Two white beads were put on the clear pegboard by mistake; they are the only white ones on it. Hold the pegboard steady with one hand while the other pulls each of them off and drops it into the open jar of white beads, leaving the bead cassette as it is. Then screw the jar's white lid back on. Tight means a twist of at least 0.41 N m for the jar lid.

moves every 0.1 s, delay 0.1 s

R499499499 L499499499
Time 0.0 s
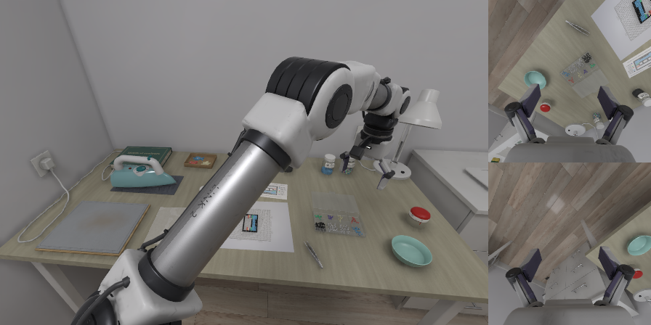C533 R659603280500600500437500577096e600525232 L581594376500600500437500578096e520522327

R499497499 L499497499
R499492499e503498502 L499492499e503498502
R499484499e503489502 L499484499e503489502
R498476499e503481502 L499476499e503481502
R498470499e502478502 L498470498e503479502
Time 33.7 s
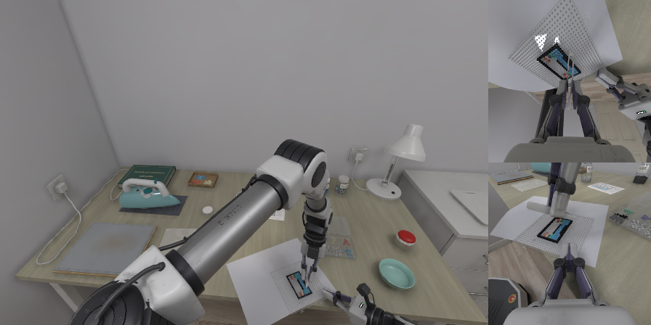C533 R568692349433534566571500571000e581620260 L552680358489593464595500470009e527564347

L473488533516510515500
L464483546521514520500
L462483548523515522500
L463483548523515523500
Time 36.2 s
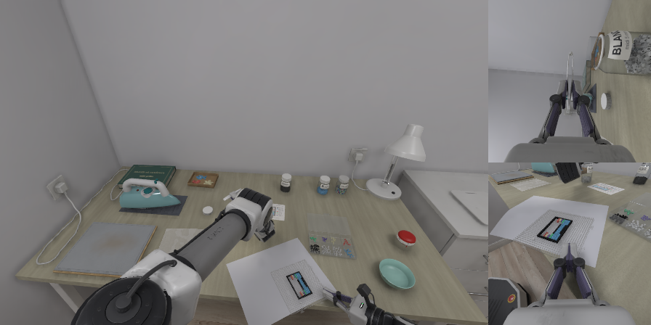C533 R569692349433534566570500571000e581620259 L488669443442490581494599508010e505607360

L500506500
L501508500
L501508500500500500510
hold
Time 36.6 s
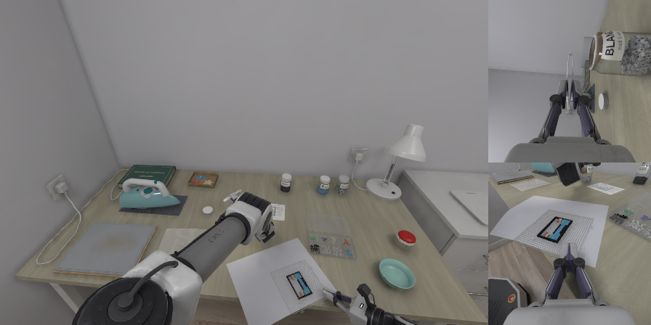C533 R569692349433534566570500571000e581620259 L488671444442490581494599508010e504610359

L500501499500500500494
L500499499500500500491
hold
hold
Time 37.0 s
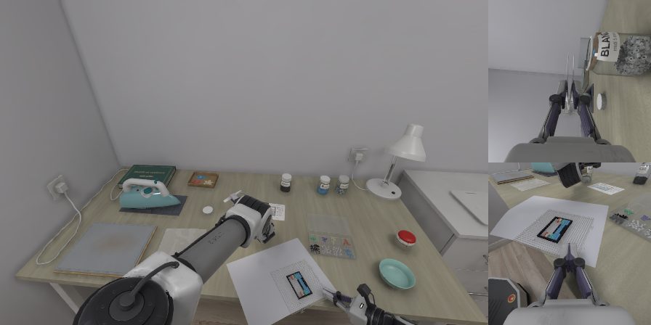C533 R569692349433534566570500571000e581620259 L488672444442490581494599508011e504612358

hold
hold
hold
hold
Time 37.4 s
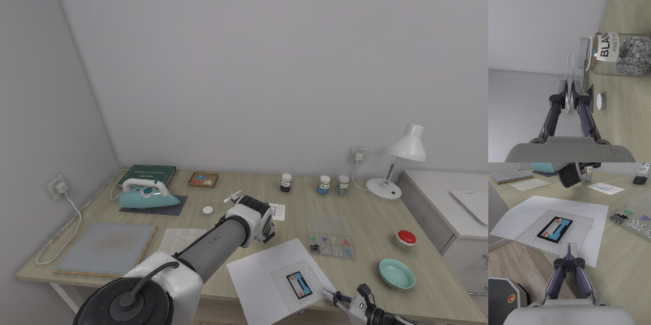C533 R569692349433534566570500571000e581620259 L489672444442490581494599508011e504612358

hold
hold
hold
hold
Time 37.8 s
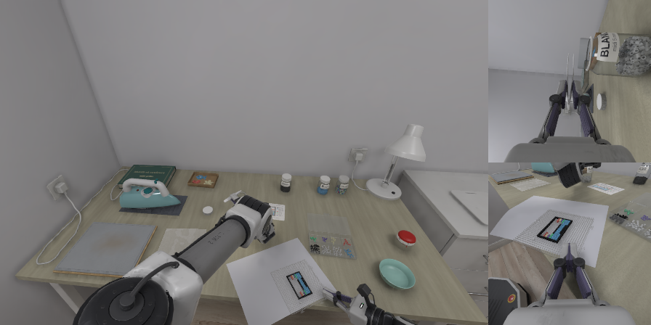C533 R569692349433534566570500571000e581620259 L489672444442490581494599508011e504612358

hold
hold
hold
hold
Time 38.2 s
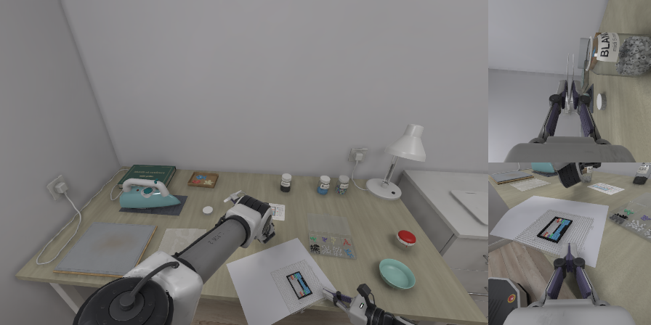C533 R569692349433534566570500571000e581620259 L489672444442490581494599508011e504612358

hold
hold
hold
hold
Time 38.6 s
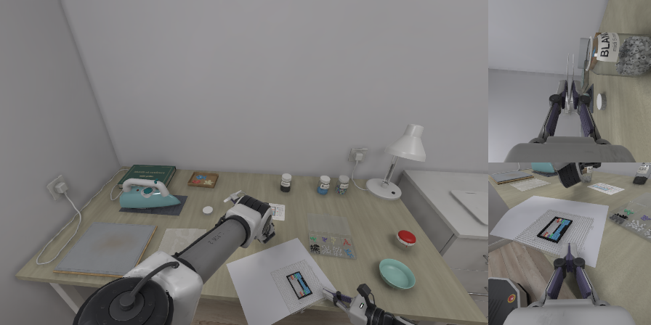C533 R569692349433534566570500571000e581620259 L489672444442490581494599508011e504612358

hold
hold
hold
hold
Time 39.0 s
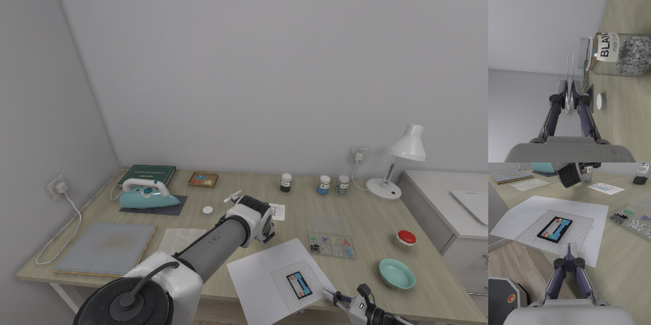C533 R569692349433534566570500571000e581620259 L489672444442490581494599508011e504612358

hold
hold
hold
hold
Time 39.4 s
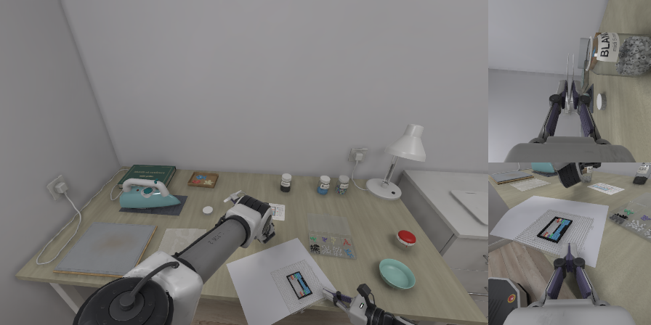C533 R569692349433534566570500571000e581620259 L489672444442490581494599508011e504612358

hold
hold
hold
hold
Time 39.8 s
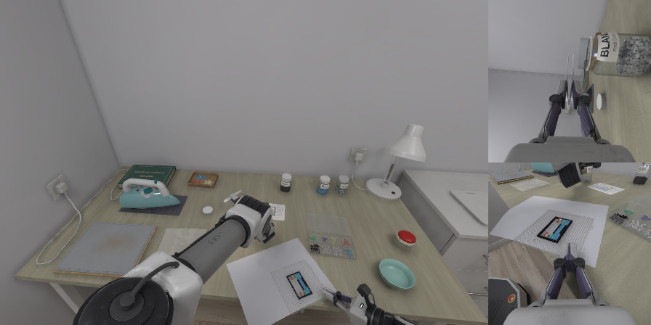C533 R569692349433534566570500571000e581620259 L489672444442490581494599508011e504612358

hold
hold
hold
hold
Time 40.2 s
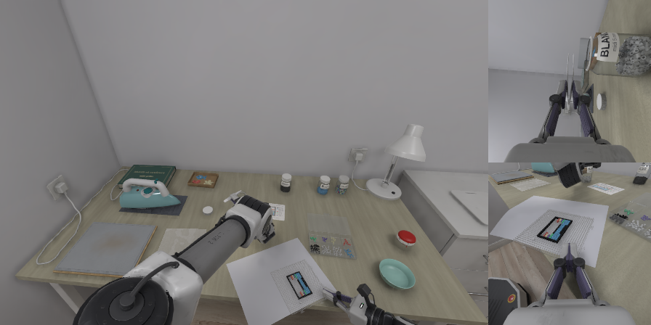C533 R569692349433534566570500571000e581620259 L489672444442490581494599508011e504612358

hold
hold
hold
hold
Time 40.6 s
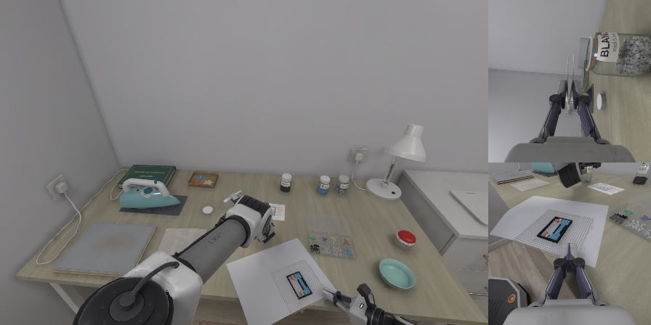C533 R569692349433534566570500571000e581620259 L489672444442490581494599508011e504612358

hold
hold
hold
hold
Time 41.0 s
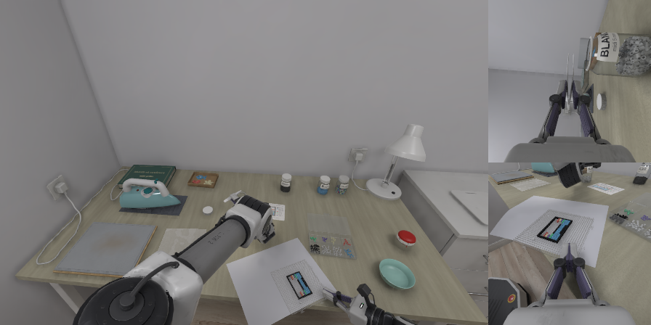C533 R569692349433534566570500571000e581620259 L489672444442490581494599508011e504612358

hold
hold
hold
hold
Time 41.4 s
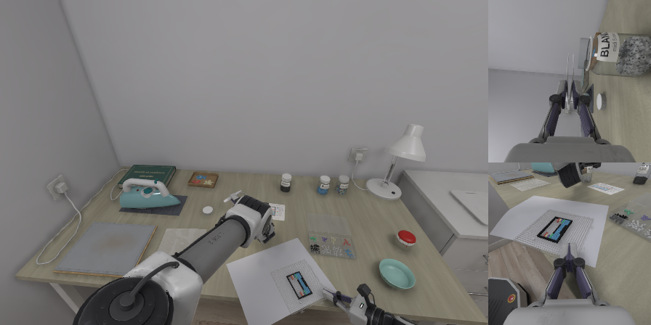C533 R569692349433534566570500571000e581620259 L489672444442490581494599508011e504612358

hold
hold
hold
L510492485499500499500
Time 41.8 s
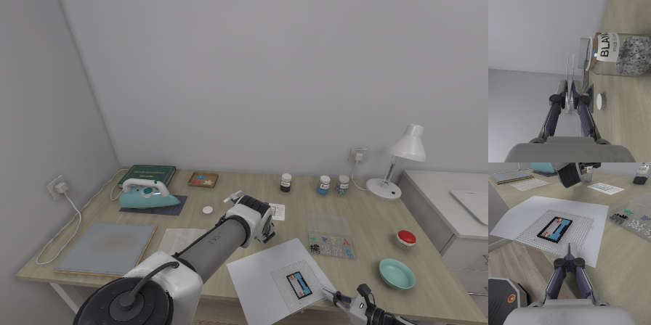C533 R569692349433534566570500571000e581620259 L489672444442490581494599508011e504612358

L520486470498498497500
L529486453492493490500
L530491443486487483500
L531495435482484478500
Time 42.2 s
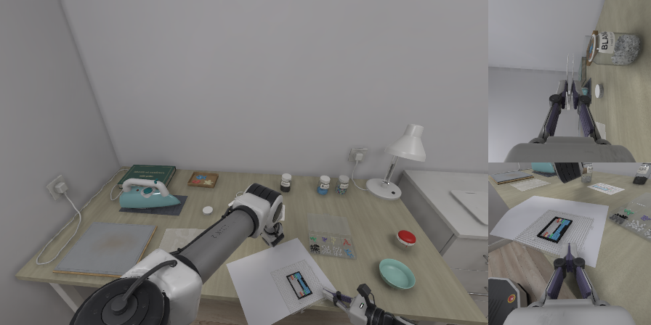C533 R569692349433534566570500571000e581620259 L496669433438499579501600502011e510602358

L531497432481482477500
L531499432480482476500
L531500432479481476500
L531502433479481476500
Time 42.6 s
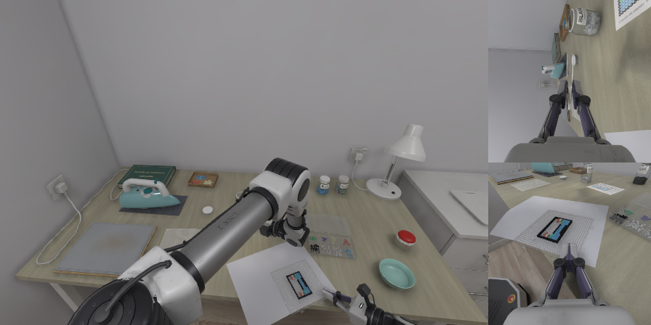C533 R568692349433534566570500571000e581620260 L507668408429536561532593481011e523579353

L532503434479481476500
L533504434480482476500
L533505434479482475500
L533507434479482475500
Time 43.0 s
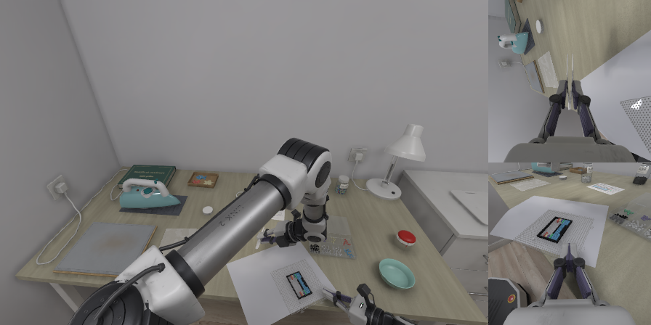C533 R568692349433534566570500571000e581620260 L518670384435569532562573470011e528562346

L533509435478482475500
L534510436479482476500
L534510436479482475500
L534509437479482475500
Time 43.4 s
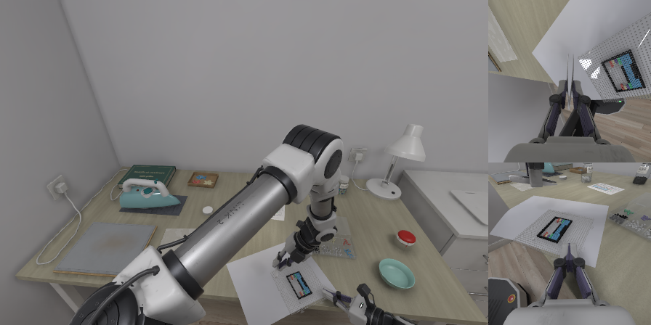C533 R568692349433534566570500571000e581620260 L531673360456590499586542471011e530553341

L533509438479482475500
L532510444480483477500
L528512452483485480500
L517515470489491487500
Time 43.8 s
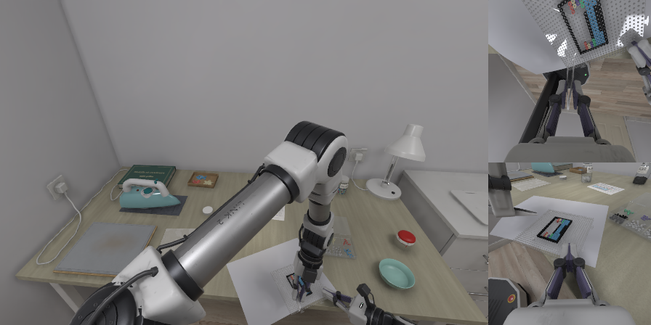C533 R568692349433534566571500571000e581620260 L542677338486594470598510484011e530550339

L508517486494495493500
L502513496
L500506499
hold
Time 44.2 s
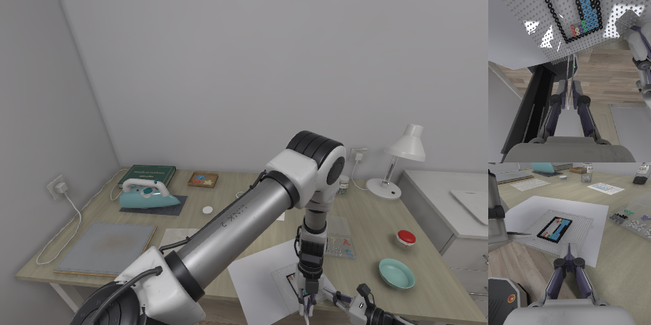C533 R568692349433534566570500571000e581620260 L546682333496593462600500490011e531556340

hold
hold
hold
hold
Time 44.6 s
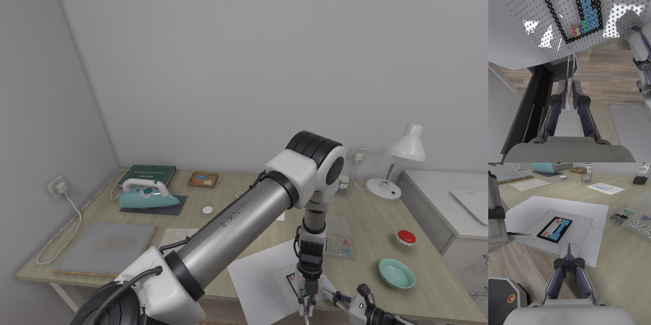C533 R568692349433534566570500571000e581620260 L545682333496592462600500490011e531556341

hold
hold
hold
hold
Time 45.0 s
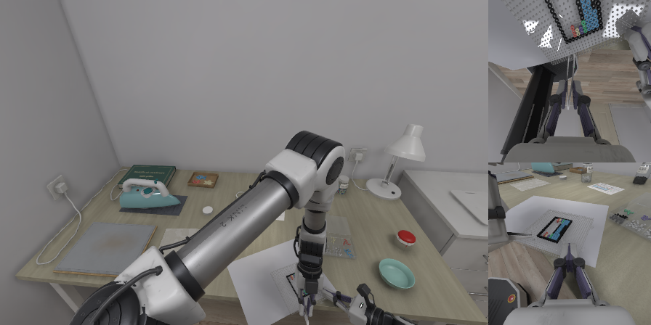C533 R568692349433534566570500571000e581620260 L545682333496592462600500490011e531556341

hold
hold
hold
hold
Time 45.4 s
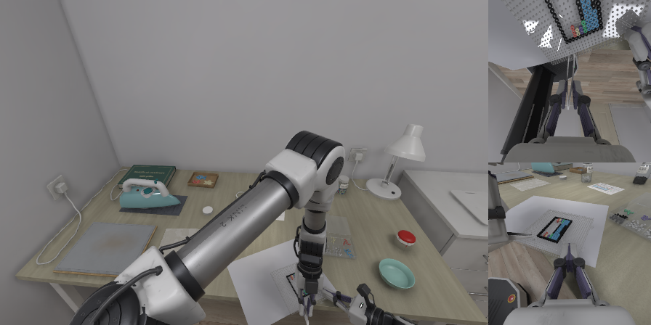C533 R568692349433534566570500571000e581620260 L546682333496592462600500490011e531556341

hold
hold
hold
hold
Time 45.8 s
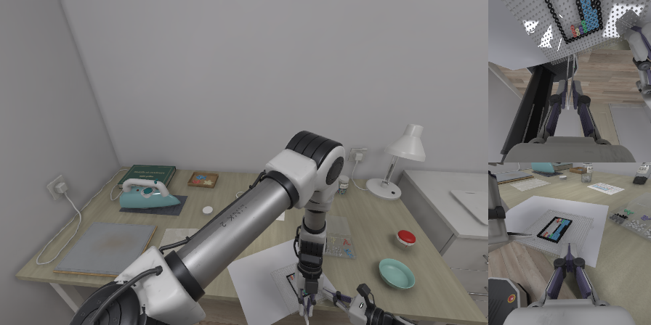C533 R568692349433534566570500571000e581620260 L546682333496592462600500490011e531556341

hold
hold
hold
hold
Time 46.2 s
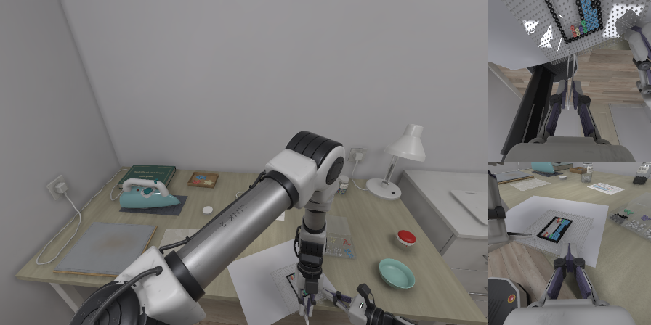C533 R568692349433534566570500571000e581620260 L546682333496592462600500490011e531556341

hold
hold
hold
hold
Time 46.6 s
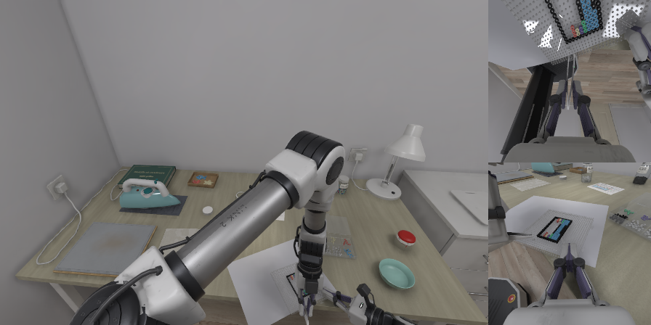C533 R568692349433534566570500571000e581620260 L546682333496592462600500490011e531556341

hold
hold
hold
hold
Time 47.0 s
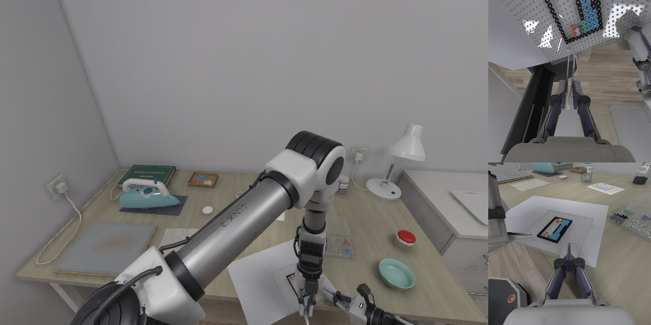C533 R568692349433534566570500571000e581620260 L546682333496592462600500490011e531556341

hold
hold
hold
hold
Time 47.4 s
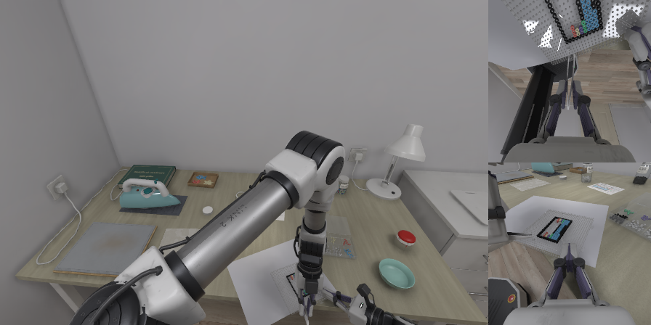C533 R568692349433534566570500571000e581620260 L546682333496592462600500490011e531556341

hold
hold
hold
hold
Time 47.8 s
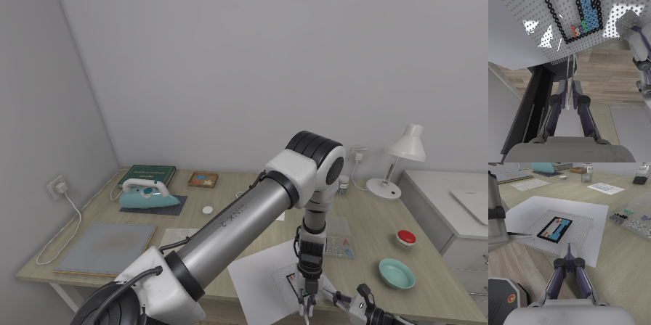C533 R568692349433534566570500571000e581620260 L546682333496592462600500490011e531556341

hold
hold
hold
hold
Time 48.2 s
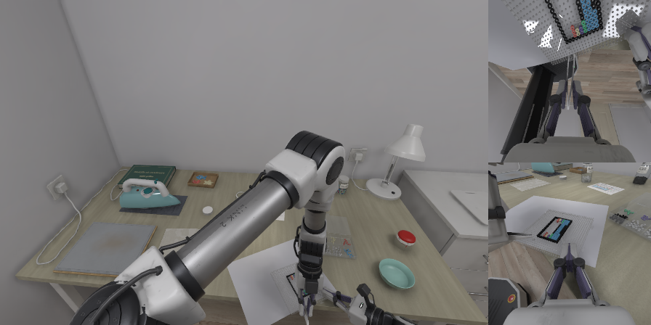C533 R568692349433534566570500571000e581620260 L546682333496592462600500490011e531556341

hold
hold
L499502499
L498504499
L497505500
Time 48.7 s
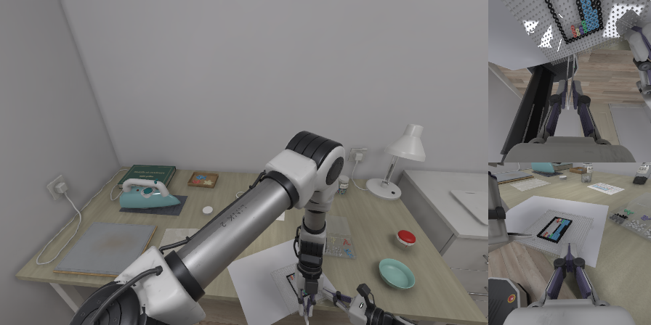C533 R568692349433534566570500571000e581620260 L545683333496592462600500490011e531556341

L497504500
L498503500
hold
L500500499
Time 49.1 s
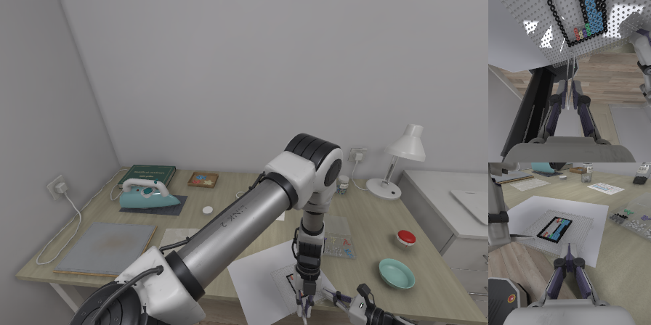C533 R568692349433534566570500571000e581620260 L545685333496592462600500490011e531558341

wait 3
L499500499
L499501499
L499502499
L500502499
L500502499
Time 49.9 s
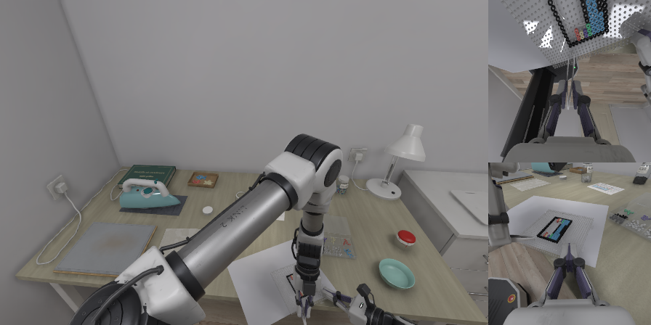C533 R568692349433534566570500571000e581620260 L544685333496592462600500490011e531558342

hold
hold
hold
L501499499
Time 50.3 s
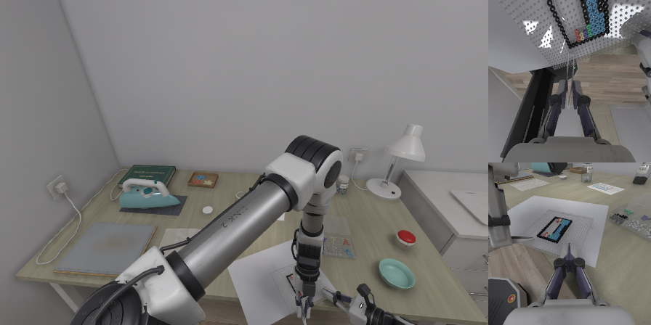C533 R568692349433534566570500571000e581620260 L544686333496592462600500490011e531559342

L501499499500500500496
hold
hold
hold
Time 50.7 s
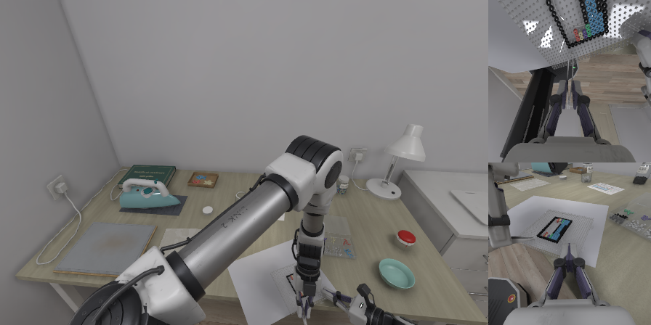C533 R568692349433534566570500571000e581620260 L545686333496592462600500490009e531559341

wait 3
L500498499
L500496499
L500493499
L500492499
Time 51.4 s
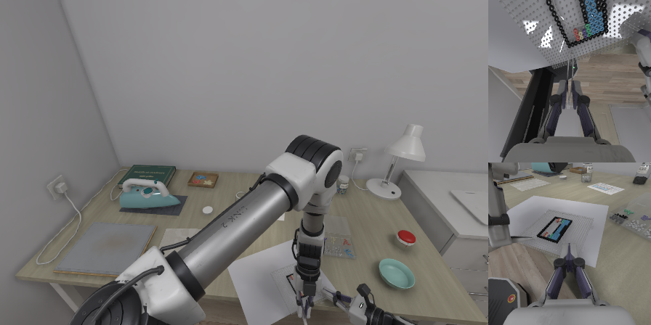C533 R568692349433534566570500571000e581620260 L545685333496592462600500490009e531558341

L500489499
L500487499
L500489499
hold
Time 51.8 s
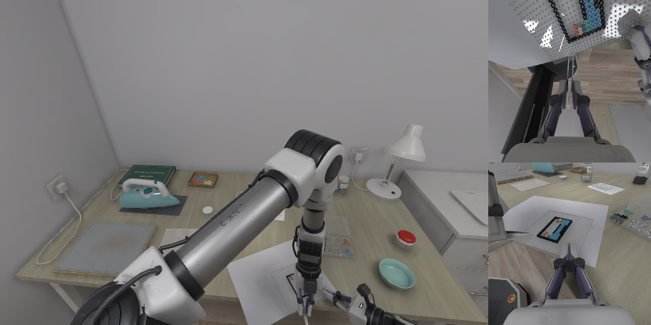C533 R568692349433534566570500571000e581620260 L545681333496593462600500490009e531555341

hold
hold
hold
hold
L488494521507506508500
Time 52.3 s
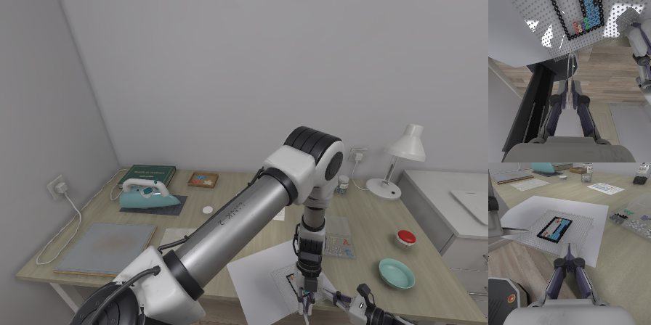C533 R568692349433534566570500571000e581620260 L545680333496592462600500490009e530554341

L476488542514512516500
L469483559519516522500
L468482561520517524500
L468482562521517525500
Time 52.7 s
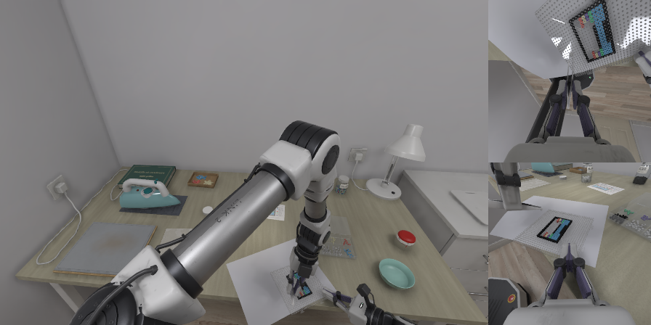C533 R568692349433534566570500571000e581620260 L536676348474594479595521478009e528551341

L468481562522517525500
L468482562522517525500
L468483562521517524500
L468486562521518524500
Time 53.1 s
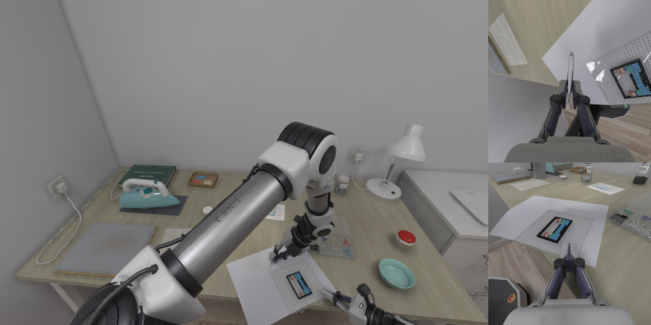C533 R568692349433534566570500571000e581620260 L525670371446584510578554469009e528552343

L469488563521518525500
L469492563521518525500
L470494563521517524500
L469497563521517524500
